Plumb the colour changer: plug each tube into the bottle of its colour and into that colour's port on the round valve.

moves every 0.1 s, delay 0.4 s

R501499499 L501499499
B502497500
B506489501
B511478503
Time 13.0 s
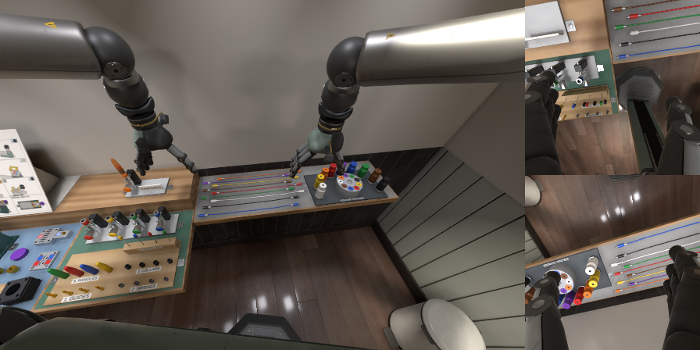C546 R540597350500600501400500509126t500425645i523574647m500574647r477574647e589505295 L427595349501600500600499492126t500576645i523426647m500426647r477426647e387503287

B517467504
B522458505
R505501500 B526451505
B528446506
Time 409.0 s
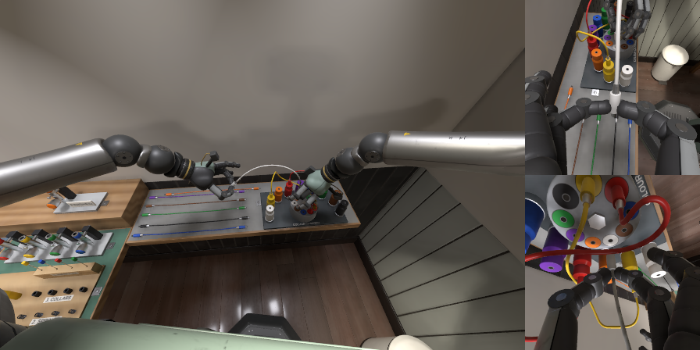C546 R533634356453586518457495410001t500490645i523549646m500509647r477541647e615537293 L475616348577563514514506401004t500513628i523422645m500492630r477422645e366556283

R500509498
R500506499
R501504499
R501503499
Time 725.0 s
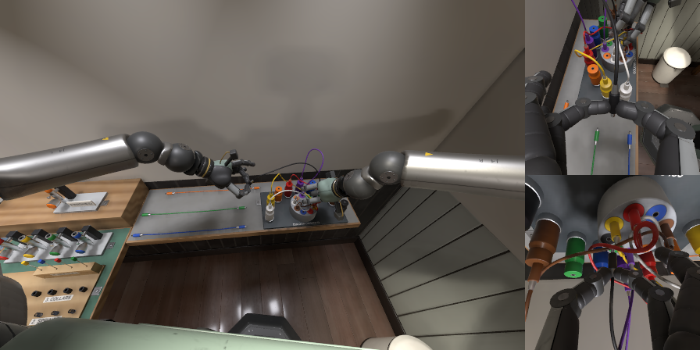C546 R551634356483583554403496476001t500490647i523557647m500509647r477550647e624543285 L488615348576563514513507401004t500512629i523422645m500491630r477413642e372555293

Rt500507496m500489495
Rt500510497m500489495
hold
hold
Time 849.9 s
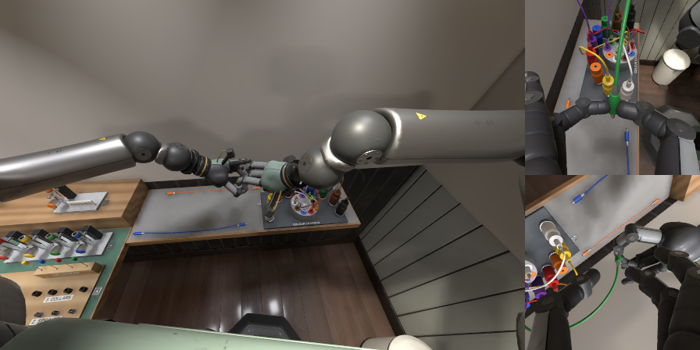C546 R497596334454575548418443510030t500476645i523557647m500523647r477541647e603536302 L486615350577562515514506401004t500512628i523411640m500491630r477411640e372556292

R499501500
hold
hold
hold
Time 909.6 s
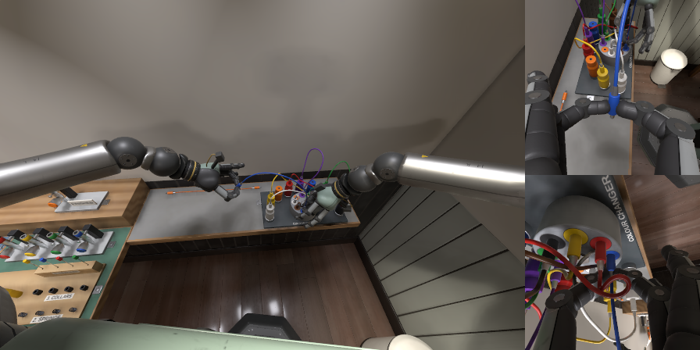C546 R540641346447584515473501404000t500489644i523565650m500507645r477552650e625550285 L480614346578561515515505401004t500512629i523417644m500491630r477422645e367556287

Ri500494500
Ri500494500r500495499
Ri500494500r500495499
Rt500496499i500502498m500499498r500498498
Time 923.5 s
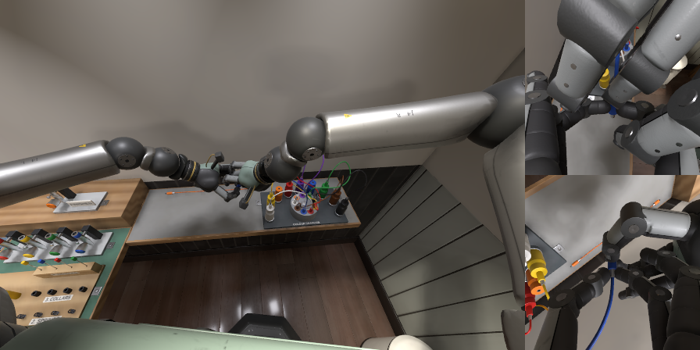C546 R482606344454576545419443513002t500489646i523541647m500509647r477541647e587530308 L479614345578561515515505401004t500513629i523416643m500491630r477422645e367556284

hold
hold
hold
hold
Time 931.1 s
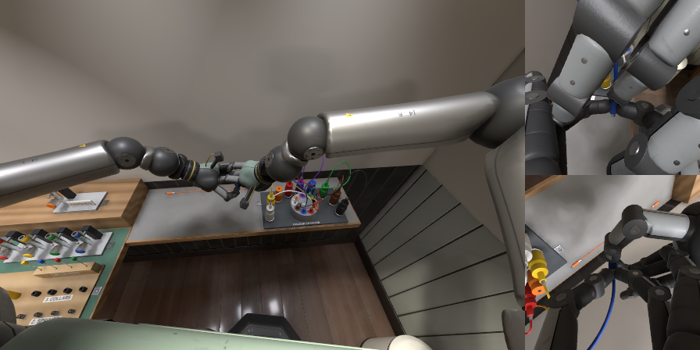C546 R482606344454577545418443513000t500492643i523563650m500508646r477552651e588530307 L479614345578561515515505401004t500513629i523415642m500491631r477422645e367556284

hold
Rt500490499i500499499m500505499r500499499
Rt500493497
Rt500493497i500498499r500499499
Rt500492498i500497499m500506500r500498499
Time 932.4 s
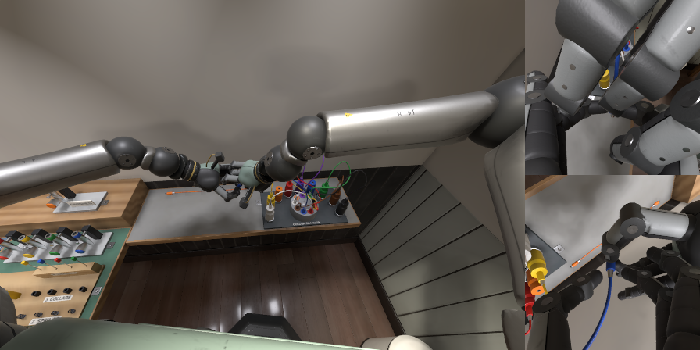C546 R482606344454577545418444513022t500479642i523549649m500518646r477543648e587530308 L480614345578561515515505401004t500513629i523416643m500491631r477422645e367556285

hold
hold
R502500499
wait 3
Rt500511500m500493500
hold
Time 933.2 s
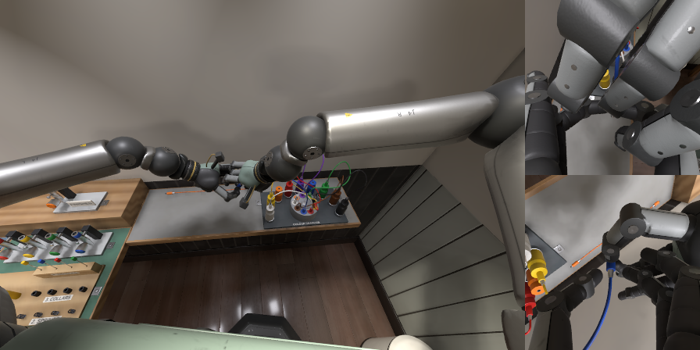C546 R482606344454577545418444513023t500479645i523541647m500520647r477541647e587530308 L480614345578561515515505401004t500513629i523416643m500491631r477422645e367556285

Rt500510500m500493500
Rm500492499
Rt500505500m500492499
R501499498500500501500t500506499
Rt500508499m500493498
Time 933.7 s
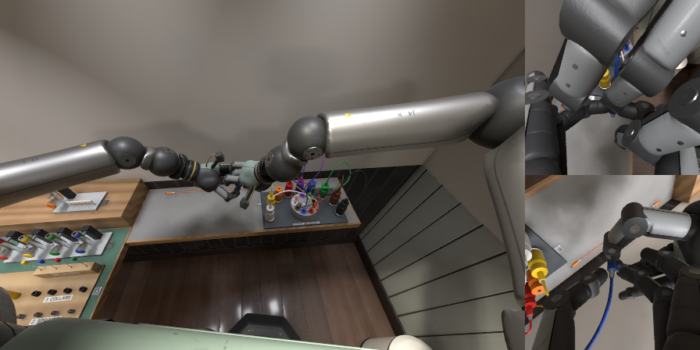C546 R482606344454577545418444513013t500485645i523541647m500515647r477541647e588530308 L480614345578561515515505401004t500513629i523416643m500491631r477422645e367556285

Rt500509498m500490496
Rt500509497m500488495
R500499499t500509495
Rt500509494
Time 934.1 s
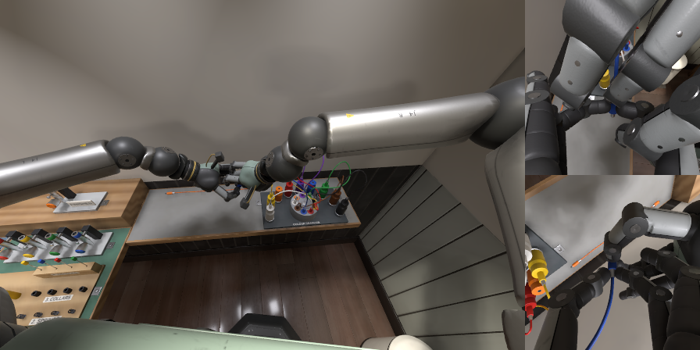C546 R483606344454576545419443513003t500489646i523541647m500510647r477541647e588530307 L479614345578561515515505401004t500513629i523416643m500491631r477422645e367556285

Rt500508493
hold
L501500499
hold
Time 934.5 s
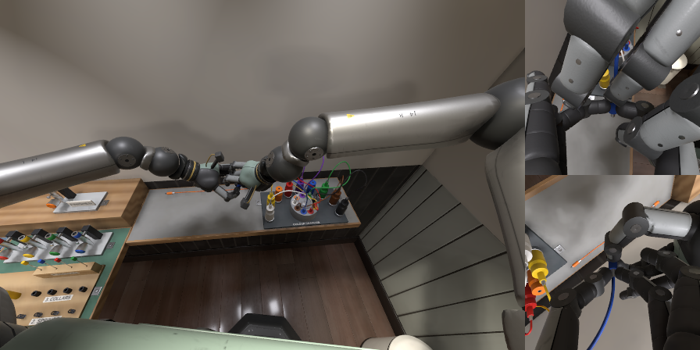C546 R482606344453576545419443513002t500490646i523541647m500510647r477541647e588530307 L479614345578561515515505401004t500513629i523416643m500491631r477422645e367556285

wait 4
Rt500489500m500506499
Rt500491498
hold
Rt500492500m500508500
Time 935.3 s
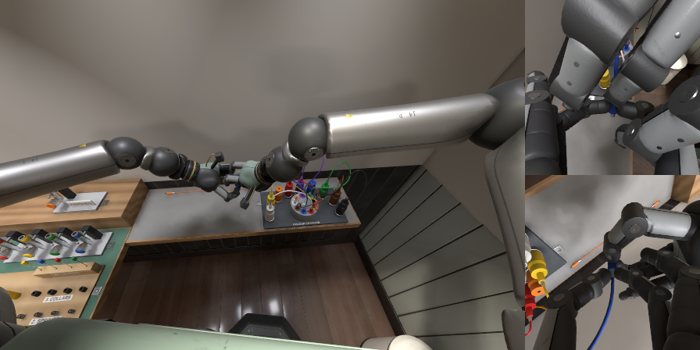C546 R482606344453576545419443513002t500490643i523541647m500509647r477541647e588530307 L479614345578561515514505401004t500513629i523416643m500491631r477422645e367556285

Rt500496502m500506501
hold
Rt500500502
Lt500484489m500527474
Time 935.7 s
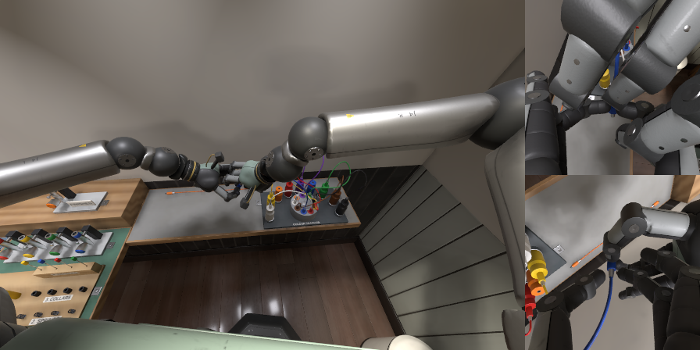C546 R482606344453576545419443513015t500482642i523541647m500514646r477541647e588530307 L479614345578561515515505401004t500513629i523416643m500491631r477422645e367556285

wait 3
Rt500510501m500494501
hold
Rt500510500m500493500
Rm500491498
Rt500505499m500492498
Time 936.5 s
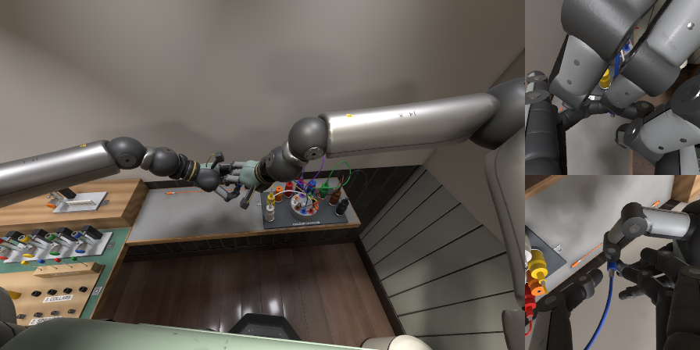C546 R482606344453576545419443513022t500479645i523541647m500519647r477541647e588530307 L479614345578561515515505401004t500513629i523416643m500491631r477422645e367556285

Rt500506499
Rt500508498m500494498
Rt500509497m500491497
Rt500509496m500490496
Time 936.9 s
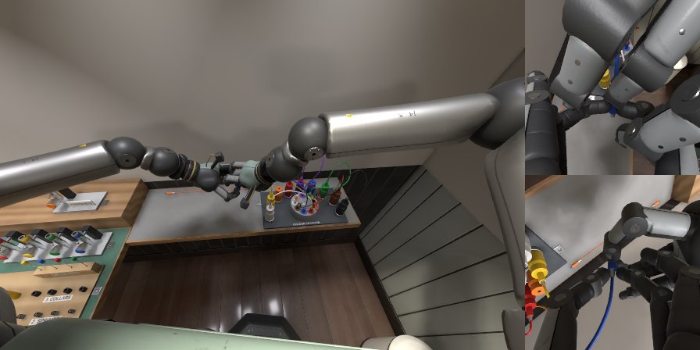C546 R482606344453576545419443513005t500488645i523541647m500510647r477541647e588530307 L479614345578561515515505401004t500513629i523416643m500491631r477422645e367556285

Rm500489496
Rt500509495m500489495
Rm500488495
Rt500504498i500526500m500495498r500526500
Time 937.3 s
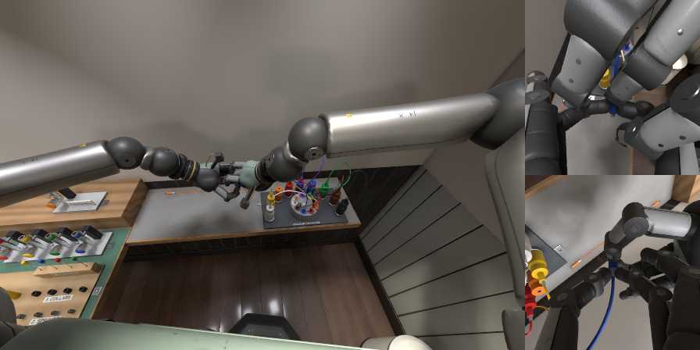C546 R482606344453576545419443513002t500490646i523541647m500510647r477541647e588530307 L479614345578561515515505401004t500513629i523416643m500491631r477422645e367556285

Rt500509497i500556486m500487495r500557486
Rt500511495i500544491m500484493r500545490
R500498499500500500500t500512495i500519494m500482492r500529492
Rt500512494i500502500m500477489r500521493
Rt500513493i500501500m500473486r500519494
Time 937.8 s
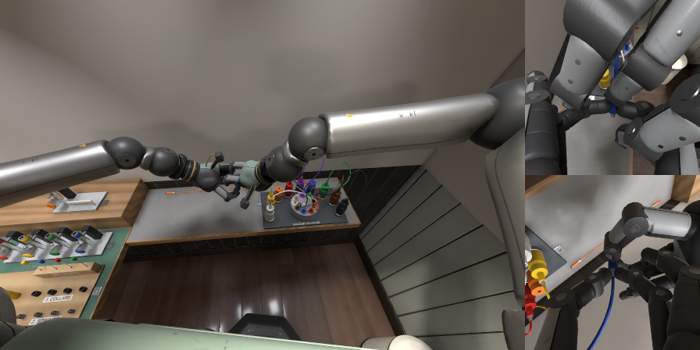C546 R482606344453576545419443513002t500490645i523547648m500510647r477546648e588530307 L479614345578561515515505401004t500513629i523416643m500491631r477422645e367556285

Rt500515492i500499500m500471484r500518494
Rt500517491m500468482r500518494
Rt500519489m500466480r500518494
hold
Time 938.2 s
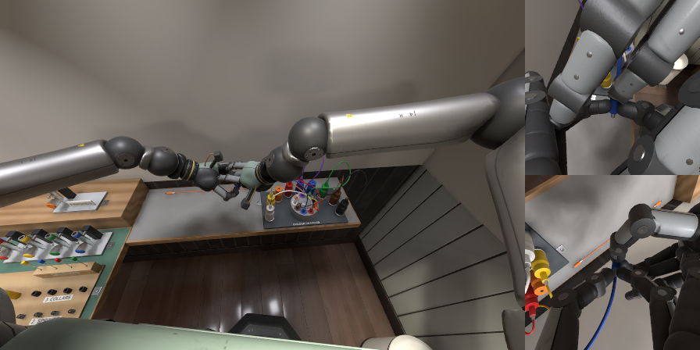C546 R483607344454577544418444513001t500493644i523580644m500512647r477561650e588530307 L479614346578561515515505401004t500513630i523413641m500491631r477422645e366555284

Ri500501500
hold
hold
hold
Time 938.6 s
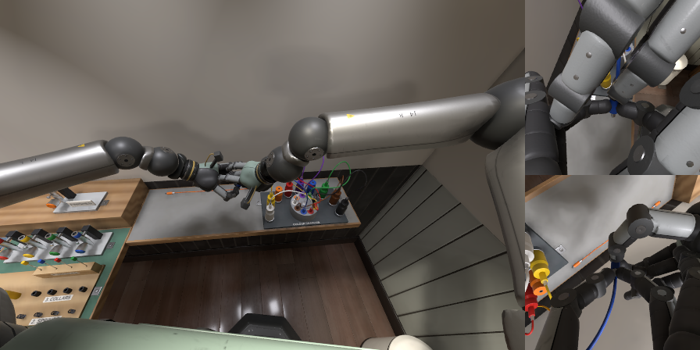C546 R483607344454577544419443513000t500494644i523577645m500511647r477559651e588530307 L479614346578561515515505401004t500513630i523413641m500491631r477422645e366556284

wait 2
Ri500498500r500500499
Ri500487504r500497500
Ri500486505r500497500
Ri500486504r500497499
Ri500490502
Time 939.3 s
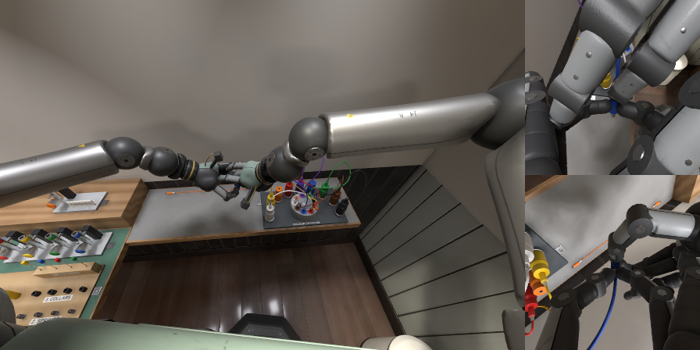C546 R483606344454577544419443513000t500494644i523577645m500511647r477559651e588530307 L479614346578561515515505401004t500513630i523413641m500491631r477422645e366556284

Rr500498499
Ri500494500r500496499
Ri500494500r500495499
hold
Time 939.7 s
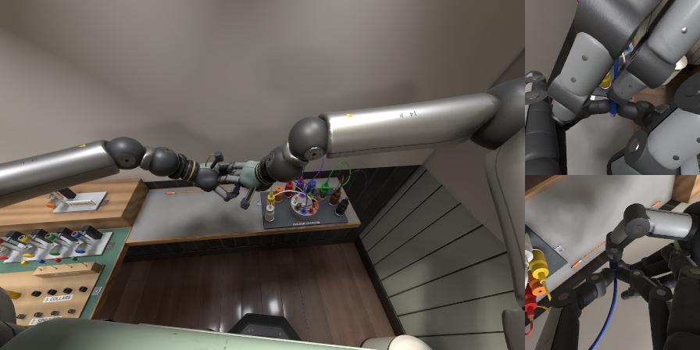C546 R483606344454577544419443513000t500494644i523564650m500510647r477553651e588530307 L479614345578561515515505401004t500513629i523415643m500491631r477422645e367556284

hold
Rt500490500i500498499m500505499r500498499
Rt500492498i500498499
Rt500493497i500497499r500498499 L502499498
Rt500492497i500496499m500508500r500497499
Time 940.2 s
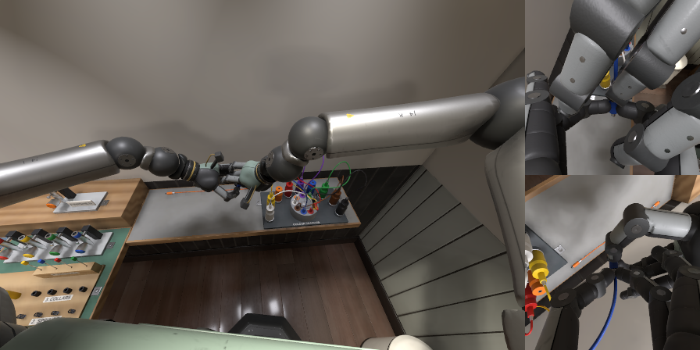C546 R483606344454577544419443513000t500494644i523554650m500510647r477547649e588530307 L479614345578561515515505401004t500513629i523416643m500491631r477422645e367556284

Rt500489499i500496499m500506501r500497499
Rt500492502i500496499m500504501r500497498
Rt500496504i500496499r500498499
Ri500496499
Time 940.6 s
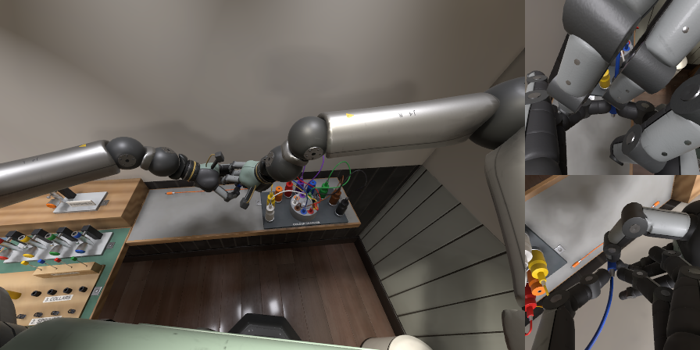C546 R482606344454577544419443513009t500487642i523551649m500514646r477545648e588530307 L479614345578561515515505401004t500513629i523416643m500491631r477422645e367556285

Rt500501502i500496499
Ri500497499
hold
hold
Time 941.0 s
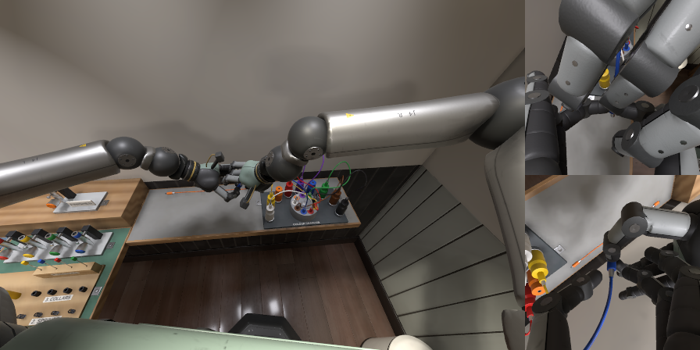C546 R482606344454577544419443513023t500478643i523546648m500519646r477541647e588530307 L479614345578561515515505401004t500513629i523416643m500491631r477422645e367556285

hold
Lt500484491m500527473
hold
hold
hold
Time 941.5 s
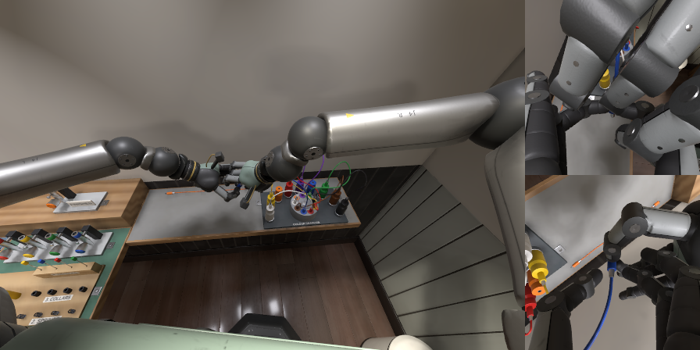C546 R482606344454577544419443513023t500479645i523542647m500519647r477541647e588530307 L479614345578561515515505401004t500513629i523416643m500491631r477422645e367556285

hold
hold
hold
R501500499500500501500
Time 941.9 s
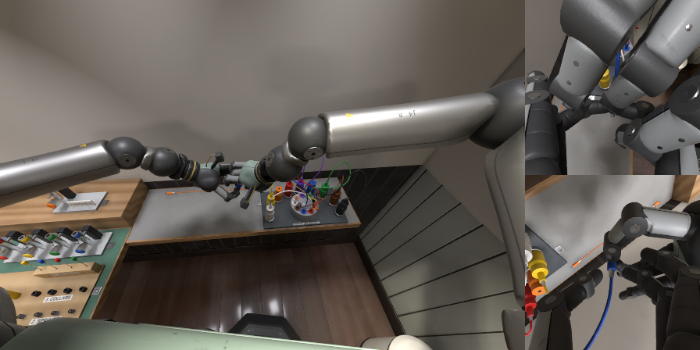C546 R482606344454577544419443513023t500479645i523541647m500519647r477541647e588530307 L479614345578561515515505401004t500513629i523416643m500491631r477422645e367556285

R501500499501500502500
R501500499
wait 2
Rt500509500m500494501
Rt500511500m500493500
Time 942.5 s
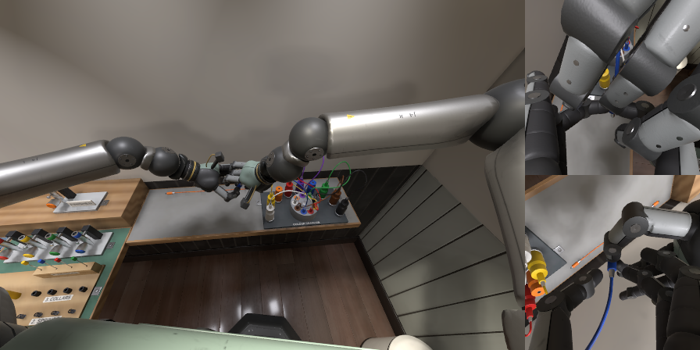C546 R482606344453576545419442513023t500479645i523541647m500519647r477541647e589531307 L479614345578561515515505401004t500513629i523416643m500491631r477422645e367556285

Rt500510500m500493500
Rm500491498
Rt500504500
Rt500506500
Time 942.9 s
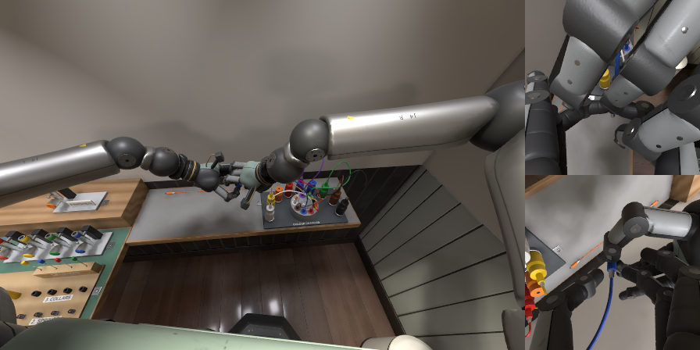C546 R482607344452576545420442513021t500480645i523541647m500519647r477541647e589531307 L479614345578561515515505401004t500513629i523416643m500491631r477422645e367556285

Rt500507499m500492498
Rt500509498m500491498
Rt500509496
Rt500509495m500489496
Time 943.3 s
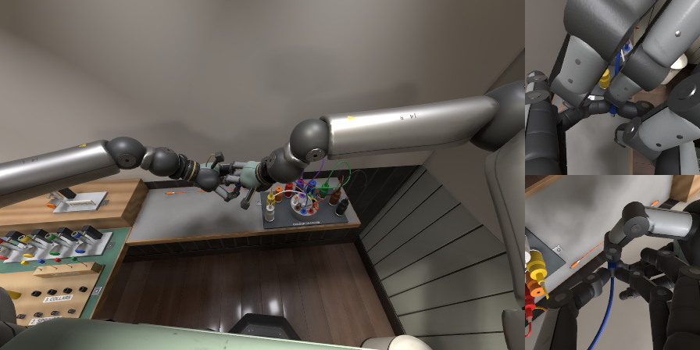C546 R482607344452576545420442513004t500488646i523541647m500510646r477541647e589531307 L479614345578561515515505401004t500513629i523416643m500491631r477422645e367556285

Rt500509494m500488495
Rt500509493
Rt500504499i500526500m500494498r500526500
Rt500511496i500557486m500483493r500558486
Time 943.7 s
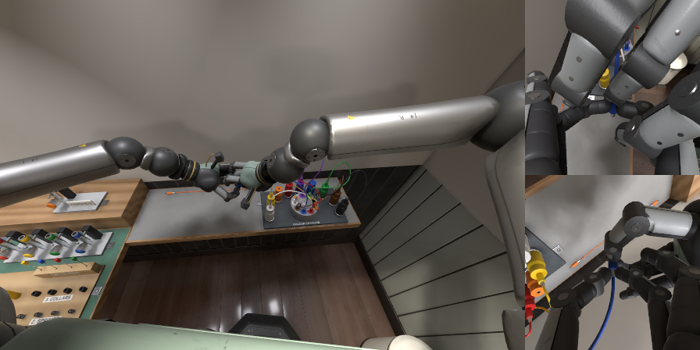C546 R482606344453576545420442513002t500490646i523541647m500510647r477541647e589531307 L479614345578561515515505401004t500513629i523416643m500491631r477422645e367556284

Rt500518492i500546489m500474486r500547489
Rt500522488i500520493m500467480r500531491
R498497500500500501500t500518490i500503498m500467481r500523491
R497496500t500518490i500501500m500467481r500519493 Lt500479484m500520486
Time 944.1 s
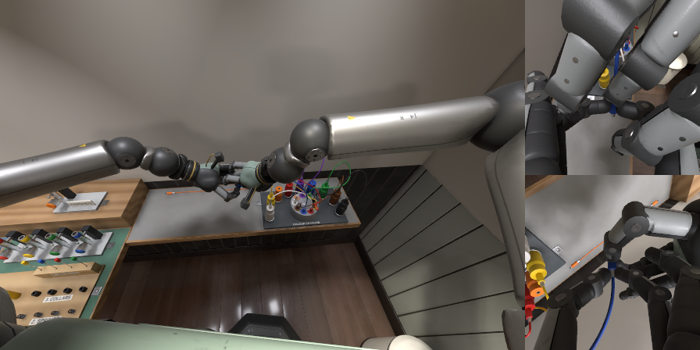C546 R482606344452576545420442513002t500490645i523547648m500510647r477546648e589531307 L479614345578561515515505401004t500513629i523416643m500491631r477422645e367556285

Rt500519490i500498501m500466480r500516494 Lt500482486m500517490
Rt500519489i500497501m500465479r500515494 Lt500481486m500518489r500500499
Ri500497501r500515494 Lm500520486
Ri500496501r500502498 Lt500482486m500521485
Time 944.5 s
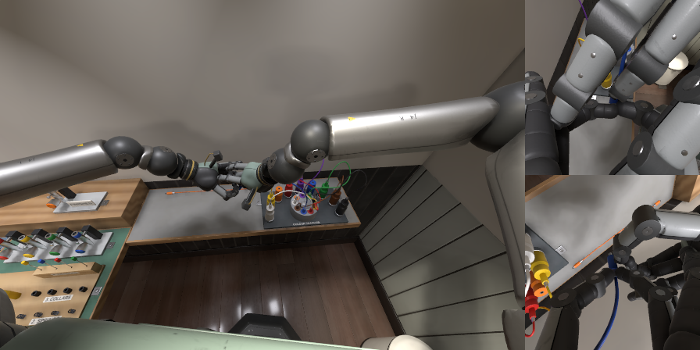C546 R483607344453576545419443514000t500493644i523583643m500511647r477565650e589531307 L478613346578561516515506401000t500512630i523412641m500499624r477422645e366555284

Ri500491503r500495500 Lt500482486r500499500
Ri500487505r500494500
Ri500487505r500495500 Lt500485489i500501501m500517489r500505502
Ri500486504r500495500 Lt500485488m500518488r500507503
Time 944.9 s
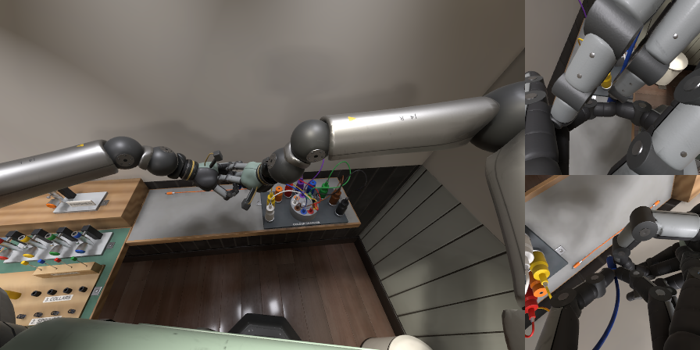C546 R483607344453576545419442514000t500493644i523580644m500510647r477563650e589531307 L479613346578561515515505401000t500510629i523413641m500498626r477423645e366556284

Rr500495500 Lt500483486i500498499m500520485r500503501
Ri500493501 Lt500482486i500497498m500521485r500499500
Ri500495500r500496499 Lr500497499
Lr500497499
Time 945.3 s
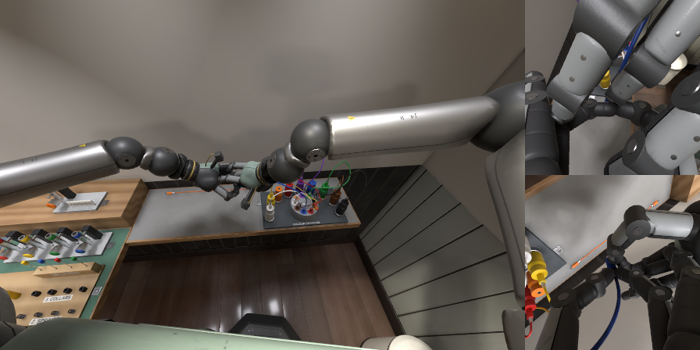C546 R483607344452576545420442513000t500493644i523566649m500510647r477553650e589531307 L479614345578561515515505401000t500510630i523415643m500498627r477424646e366556284

Lm500522484
Lt500482486
hold
Li500497498
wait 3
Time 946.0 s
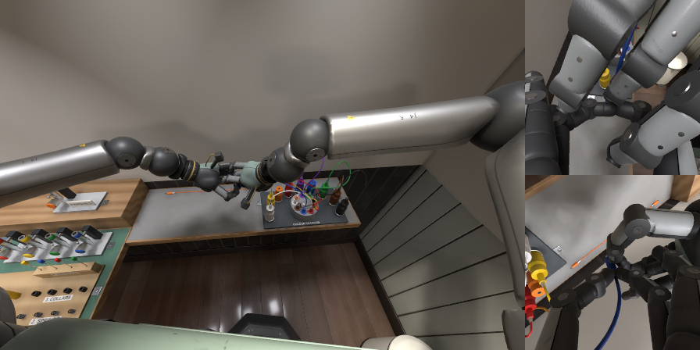C546 R483607344453576545420442513000t500493644i523555650m500510647r477547649e589531307 L479614345578561515515505401000t500510630i523414642m500498627r477423646e367556284

hold
L501499498t500484488i500496497m500519487r500497498
L500498498t500494494i500492494m500506496r500487493
L500498498t500506498i500486489m500489502r500480488
L500498498t500511500i500487490m500483504r500483489
Lt500510500r500488491
Lm500488504r500492494
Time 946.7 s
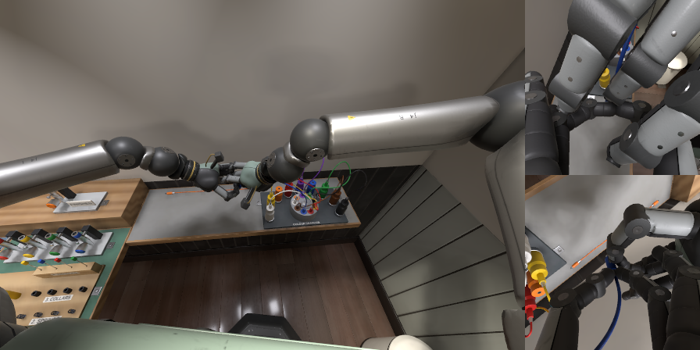C546 R483607344453576545420442513000t500493644i523555650m500510648r477547649e589531307 L479614345578561515515505401000t500510630i523413642m500498627r477423645e366556284

L501499499m500494501r500496497
Li500496497m500498500r500497498
Lr500498498
Li500496497m500501500r500498499
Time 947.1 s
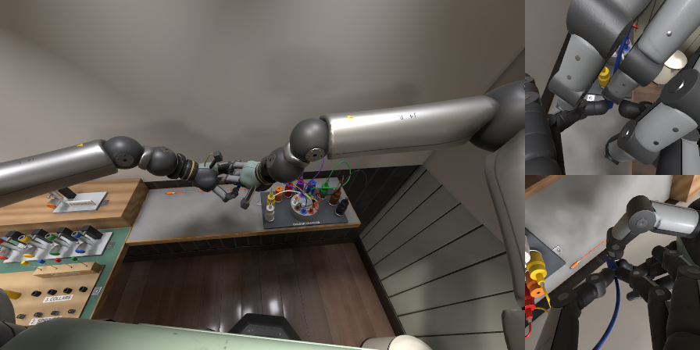C546 R482606345452576545420442513000t500493644i523555650m500510648r477547649e589531307 L479613345578561515515505401015t500518629i523405636m500485630r477404634e366555284

Li500496496
Li500496497
hold
hold
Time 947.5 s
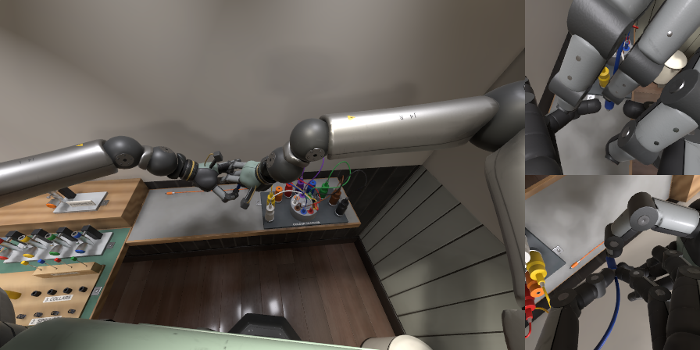C546 R482606345452576545420442513000t500493644i523555650m500510648r477547649e589531307 L479613345578561515515505401024t500521629i523402633m500480631r477398630e366555284

hold
L502499498
hold
hold
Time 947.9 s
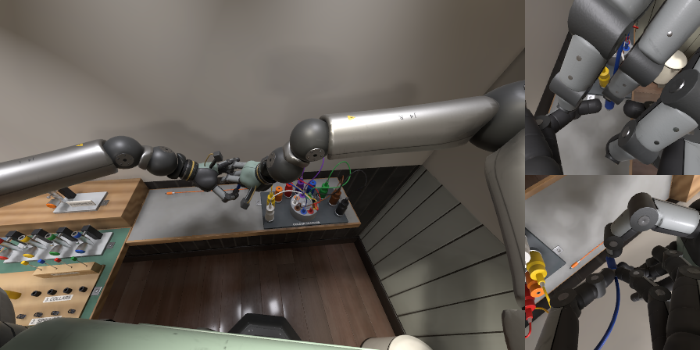C546 R482606345452576545420442513000t500493644i523555650m500510648r477547649e589531307 L479613345578561515515505401023t500521629i523398629m500481631r477397629e366555284

hold
Rt500495502i500498499m500493496r500498499
Rt500492503m500492496
Rt500490504i500497499m500490496
Ri500496499m500488495r500498499
Rt500500501i500496499m500489495r500497499
